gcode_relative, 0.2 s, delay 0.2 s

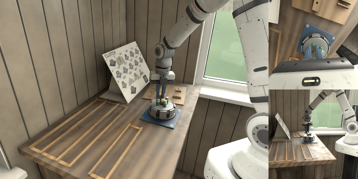R 153 -458 101, 0 -1 -100, -96 29 0, 13. Base. Camera 540 220 507, -31 -84 -44, -94 34 1

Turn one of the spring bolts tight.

G91 G1 X0.0 Y0.0 Z0.0 A0.0 B0.0 C-1.4 S0.0
